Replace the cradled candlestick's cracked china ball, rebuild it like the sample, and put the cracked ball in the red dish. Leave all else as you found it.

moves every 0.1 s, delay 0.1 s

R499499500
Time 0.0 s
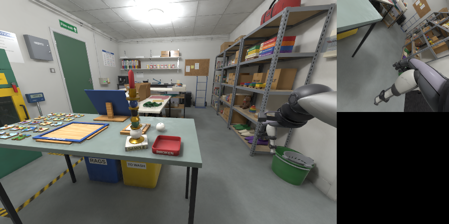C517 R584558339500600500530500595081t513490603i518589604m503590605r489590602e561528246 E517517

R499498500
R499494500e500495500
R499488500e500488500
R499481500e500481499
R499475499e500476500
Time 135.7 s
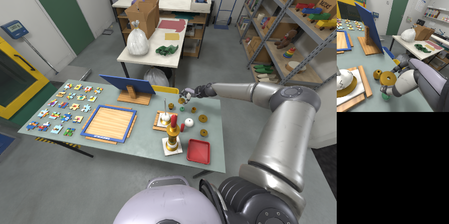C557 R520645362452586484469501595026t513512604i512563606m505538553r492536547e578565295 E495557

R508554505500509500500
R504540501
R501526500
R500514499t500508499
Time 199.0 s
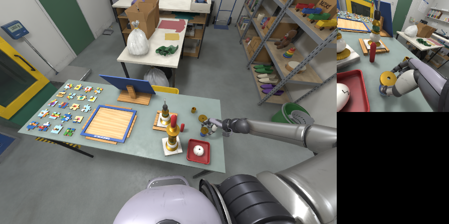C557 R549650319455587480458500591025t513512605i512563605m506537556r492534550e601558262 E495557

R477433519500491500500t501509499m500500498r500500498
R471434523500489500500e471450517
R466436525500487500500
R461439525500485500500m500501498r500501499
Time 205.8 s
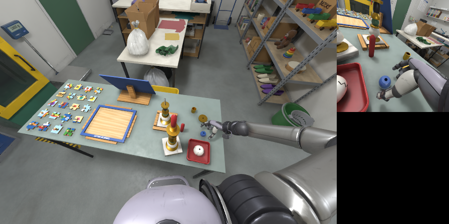C557 R552660318454587480460500592047t513499604i512580605m506536562r492534555e602566263 E495557

R497511499t500512500i500489500
R495521497i500489500
R495520497t500511500i500490500
R497513498t500510500i500489500
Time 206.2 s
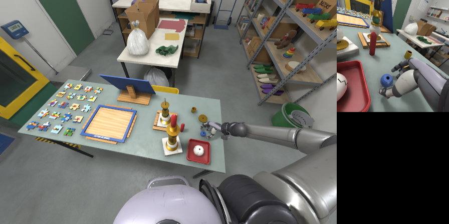C557 R551665318454587480460500592030t513510605i512569606m506536562r492534555e602570264 E495557

Rt500509500i500488500
Rt500508500i500489500
Rt500508500i500496500
Rt500502499i501495498
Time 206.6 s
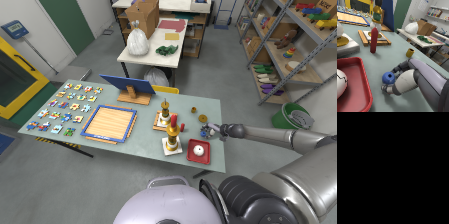C557 R551666318454587480460500592019t513516605i512561606m506536562r492534555e602571264 E495557

Rt500503499i501493498m500500498r500500498
R499498500m500500497
R499493500t501507499i501492499r500500497
R498486500i501493499m500500497
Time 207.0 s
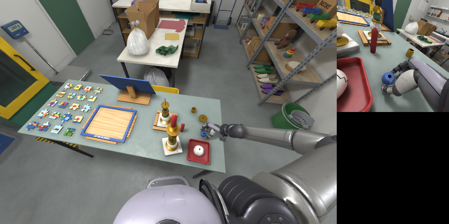C557 R551666318454587480460500592020t512515605i513559605m506536559r492534553e602571264 E495557

R496472501500499500500
R493458502500498500500m500500498r500500498
R485445505500495500500
R477439509500492500500t500507499m500501498e484447511
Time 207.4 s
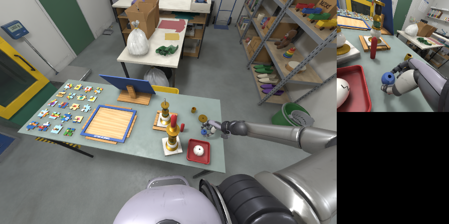C557 R549655318455587479458500591020t513515605i513559605m506536557r492534551e601562263 E495557

R468438513500489500500
R461441516500486500500r500501499
R455443518500485500500
R453444519500484500500
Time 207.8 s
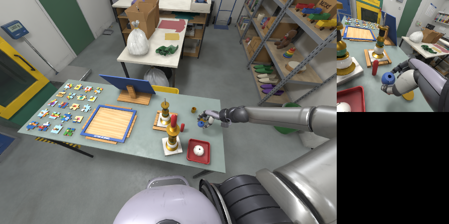C557 R539636323458587474447500585020t512515605i513559605m506537556r492535550e593546270 E495557

R452444518499484500500
R452444518499484500500
R451444518500484500500
R451444518500484500500
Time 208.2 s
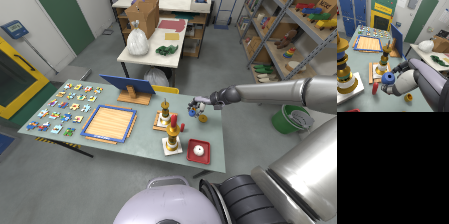C557 R524618329464587466432500574020t512515605i513559605m506537556r492535550e582534276 E495557

R449448519500485501500
R447455520500486501500
R443472521500490501500
R443488521500494500500
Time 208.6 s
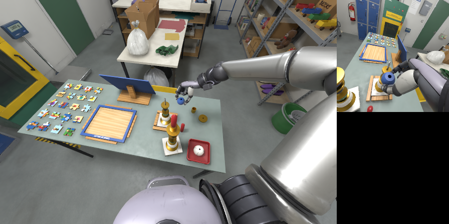C557 R508603336469587461422500562020t512515605i513559605m506537556r492535550e569529283 E495557

R451500518
R463504513
R478503507
hold
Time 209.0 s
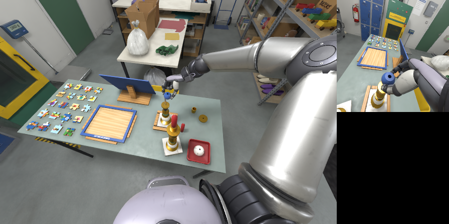C557 R495604340470587460420501560020t512515605i513559605m506537556r492535550e560530289 E495557

hold
hold
hold
R498500500
R497501500500500498500t501507499
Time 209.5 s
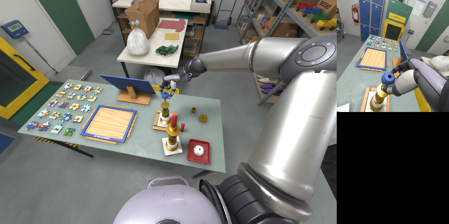C557 R494604341470587460420500561020t512515605i513559605m506537556r492535550e559531290 E495557

hold
R497501500500500497500
R497503500
R498507500
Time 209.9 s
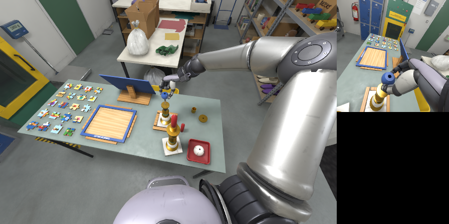C557 R494605341472587460420502561020t513515605i513559605m506537556r492535550e558530291 E495557

R499512500
R499517499
R499526499
R499533499e498516513
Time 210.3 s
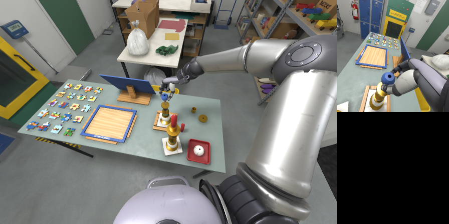C557 R494610341472587460420503561020t513515605i513559605m506537556r492535550e558533293 E495557

R499531499e498516512
R499524499
hold
R499506499
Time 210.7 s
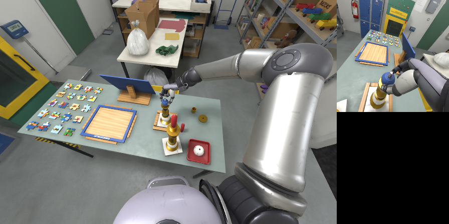C557 R494619341472587460420503561020t513515605i513558605m506537556r492535550e557537296 E495557

hold
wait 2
R499500499500499500500t500504500i500497500
R498500499500498500500t499500500i499500500
R498499499500497500500t500498500i500501500
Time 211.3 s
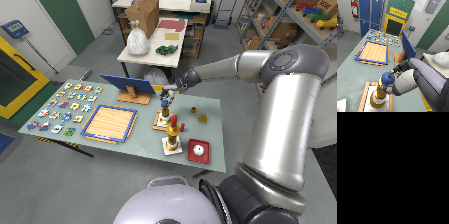C557 R494619341472587460420502560021t513515605i513559606m506537556r492535550e557538296 E495557

R498500499500496499500t500497500i500503500
R499499500t500496500i500504500
R500499501500497500500t500493500i500510500m500500502r500500501
R503496505500499500500t500486500i500517500m500499504r500499503
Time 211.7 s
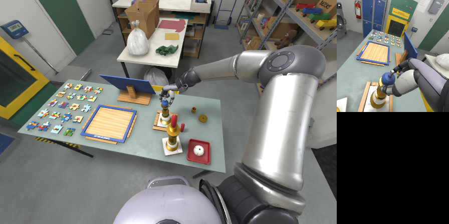C557 R494619341474587459418503557026t513511605i512562606m506537556r492535550e556538296 E495557

R509492510500501500500t500483500i501520500m500500505r500499504
R519489519500504500500t500488500m500500504r500499504
R530490524500508500500i500507499m500500503r500500503
R541504519500512500500
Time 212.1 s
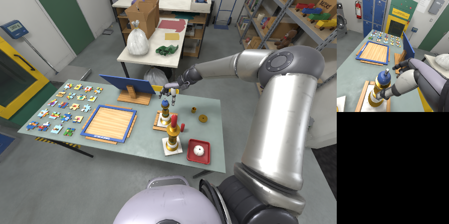C557 R497617345474587459419503559053t513495605i513583606m506537561r492534554e558539296 E495557

R550520510500516501500
R556534501500519501500
R560541497501521501500
R561544495501522501500
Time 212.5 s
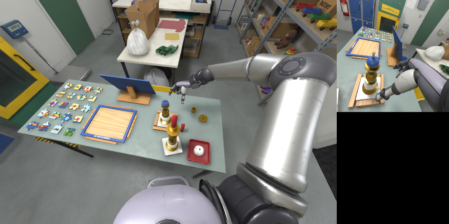C557 R513623349466587464430502572053t513495605i512584605m506537562r492534555e569543293 E495557

R561545494501523500500
R561546493500523500500
R561546493500522500500
R561547493501522501500
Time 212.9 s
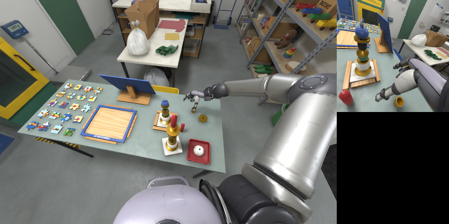C557 R532638348457587475450501587053t513495605i512584605m506537562r492534555e583552287 E495557

R560547493501522501500
R556548493501521500500
R549548493501519500500
R533542494501514499500
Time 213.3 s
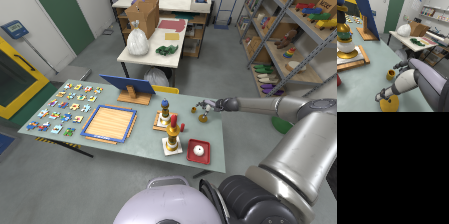C557 R551653347452586486472500596053t513495605i512584605m506537562r492534555e592565280 E495557

R517533495500509499500
R506520497
R500510499500502500500
hold
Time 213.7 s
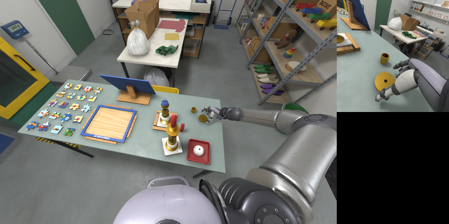C557 R557663346451587491482500598053t513495605i512584605m506537562r492534555e594572278 E495557

R499500499
hold
R499499499
Rt500503499i500497500
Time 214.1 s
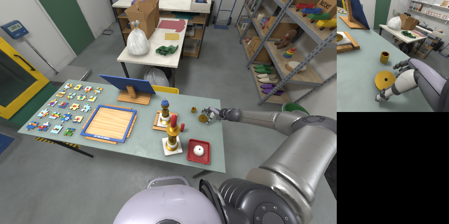C557 R557664346451586491482500598053t513495605i512584605m506537562r492534555e594572278 E495557

R497503499t500503501i501495501
R495506499t499502499i500498500
R495509499t500501500
R496510499
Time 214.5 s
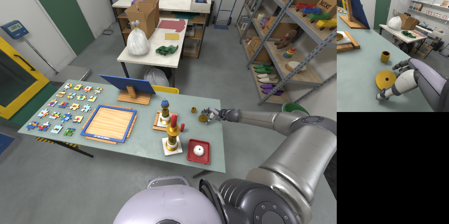C557 R556665345450586491482500598048t512498605i513580605m506537562r492534555e594573279 E495557

R498508499
hold
hold
hold
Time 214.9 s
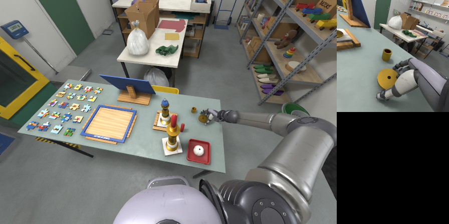C557 R556668345451586491482500598048t513498605i512581605m506537562r492534555e594575279 E495557

hold
Rt500507500i500491500
Rt500511500i500487500
Ri500488500
Rt500509499i500495500
Rt500501500
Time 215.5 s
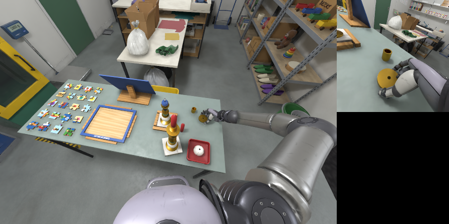C557 R556668345451586491482500598036t513505605i512572605m506537562r492534555e594575279 E495557

Rt500505500i501492500m500500498r500500498
Rt500510500i501486499m500500497
Rr500500497
R499496499t501514500i501486499m500500497
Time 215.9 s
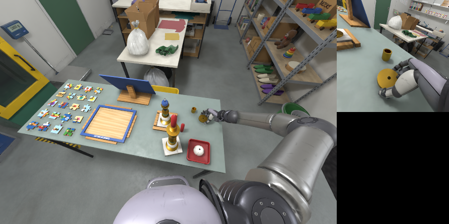C557 R556668345451586491482500598036t513505605i512570605m506537560r492534554e594575279 E495557

R499490499t501514499m500500497r500500498
R498478499r500500498
R496464500500499500500m500500497r500500498
R488451499500495500500
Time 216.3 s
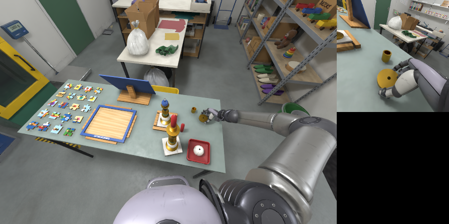C557 R555664345451586491482500598035t513505605i512570605m506537557r492534551e595571278 E495557

R479442499500491500500m500500498r500500498e492451502
R469439498500486500500
R461440498500482499500m500501498r500501498
R455442497500479499500
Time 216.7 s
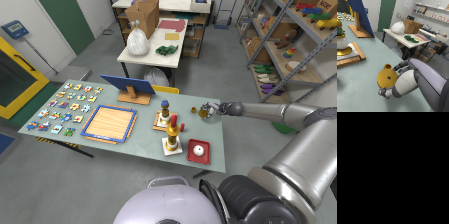C557 R549646345451586487472499596035t513505605i512570605m506537554r492534549e591556279 E495557

R451443497500478499500
R449444496500477500500
R448445496499477500500r500501499
R448445496499477500500
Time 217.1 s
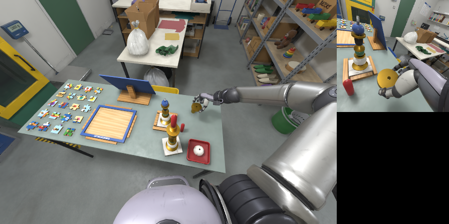C557 R534629344457587476450499587036t513505605i512570605m506538553r492535548e582542282 E495557

R448445496500477500500
R447446496500477500500
R445448496500478500500
R442460495500482500500
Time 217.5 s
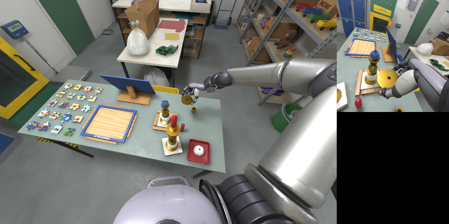C557 R518612343464587465430499571036t513505605i512570605m506538553r492536547e571533285 E495557

R438477495500488500500
R443493494500493500500
R454502495
R470504497
